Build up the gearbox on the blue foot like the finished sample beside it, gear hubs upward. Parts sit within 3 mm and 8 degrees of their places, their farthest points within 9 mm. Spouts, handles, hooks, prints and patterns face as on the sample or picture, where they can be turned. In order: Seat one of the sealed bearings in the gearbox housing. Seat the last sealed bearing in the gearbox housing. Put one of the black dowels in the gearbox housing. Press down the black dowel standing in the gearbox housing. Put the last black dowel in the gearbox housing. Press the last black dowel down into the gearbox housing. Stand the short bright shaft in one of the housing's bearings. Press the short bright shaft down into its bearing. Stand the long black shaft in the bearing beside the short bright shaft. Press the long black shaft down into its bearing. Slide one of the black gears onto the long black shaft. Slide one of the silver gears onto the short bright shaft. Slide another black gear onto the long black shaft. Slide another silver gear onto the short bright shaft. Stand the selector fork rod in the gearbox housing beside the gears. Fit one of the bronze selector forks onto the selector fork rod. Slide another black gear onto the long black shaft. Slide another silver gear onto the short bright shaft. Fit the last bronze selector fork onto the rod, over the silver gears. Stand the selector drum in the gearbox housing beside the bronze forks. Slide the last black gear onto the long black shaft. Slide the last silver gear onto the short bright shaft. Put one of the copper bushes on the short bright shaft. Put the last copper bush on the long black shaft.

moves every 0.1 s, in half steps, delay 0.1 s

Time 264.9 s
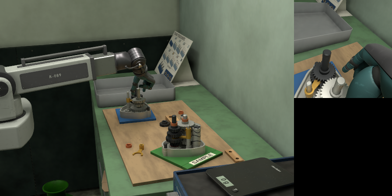C517 R486631710468592522566505575034t515510623i515584623m507534582r492530574l483531564e464586666

R502472498m500501502r500501503l500501502
Rl500501502
Rm500501502
hold
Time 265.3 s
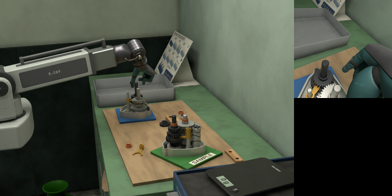C517 R486624710468592522566505575033t515511622i515584623m507536586r491531578l482532569e464581666

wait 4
R502502500
hold
hold
hold
R502474498t500502500i500497500
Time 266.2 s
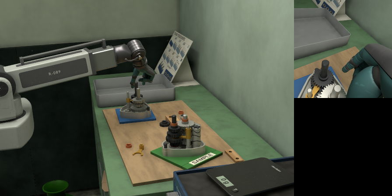C517 R486624710468592522566505575034t515511622i515584623m507537587r491531578l482533570e464581666

R502446498t500506500i500494500
R502422494500504500500t500509500i500491500
R501406492500506500500t500510500
R501394488500510500500i500495500
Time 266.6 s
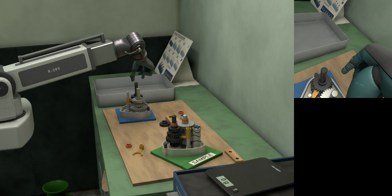C517 R486614709469592522567505574026t515516622i515579623m507537587r491531578l482533570e464573665

R503394484498516500500t500495500i500499500
R502400474498524498500t500498500i501494500m500499498r500500498l501499499
R501412466496530496500t500494500i500499500m499500500r500500499l501500501
R501436462496534496500t500501500i500498500
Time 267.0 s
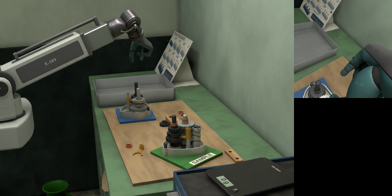C517 R486591706473593525576505565022t515518622i515574623m507536587r491531578l482533570e460553663

R501460460496536498500t500503500m500500501
R501480460496538498500l500500501
R503492460494538496500t500505500
R503502460494538496500i500496500m500500499
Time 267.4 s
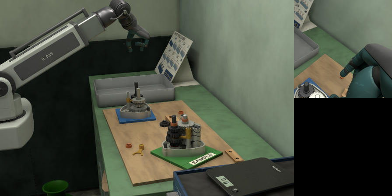C517 R486581698482594528590505542019t515520622i515572623m506536587r491531578l482532570e452545660

R501510460494536498500t500508498i501490498m500499497r500499497l501500498
R501516460492536501500t500501500i500501500m499500500r499500500l501500500
R501518462492538501500m500500501r499500500l500500501
R501518462492538499500r500500501
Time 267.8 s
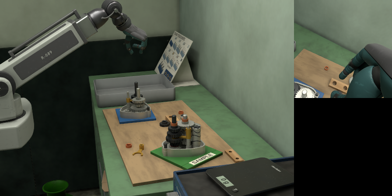C517 R487583689491596527599505515009t515526621i516565622m506536585r491531577l482532569e445546659

R503518462492536499500
R503518462494536500500
R503518462494538500500
R503516462494538500500
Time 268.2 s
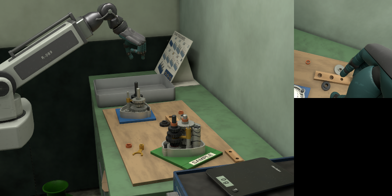C517 R487587681499597524599504487015t515523622i515572623m506536587r491531578l481532571e440549659

R503516462494538502500
R501518462494538502500
R503516464496536502500
R503516462496538502500
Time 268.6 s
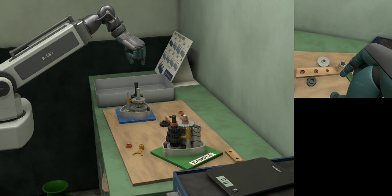C517 R487590673504598520591504459015t515523622i515572623m506536587r491531578l481532571e439552660

R503518460496538502500
R503518462496538500500
R503516462498538500500
R503518462498538502500
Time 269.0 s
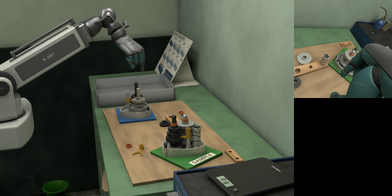C517 R488594664509598516576504435015t515523622i515572623m506536587r491531578l481532571e440554661

R503518462498536502500
R503516462500536500500
R503516462500538500500
R503518462500538500500
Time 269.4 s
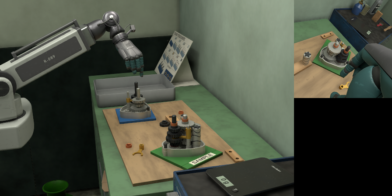C517 R488597656513598513554504416015t515523622i515572623m506536587r491531578l481532571e443557661

R503518462500538500500
R503516460500538498500
R503516462498538498500
R503518462498538498500
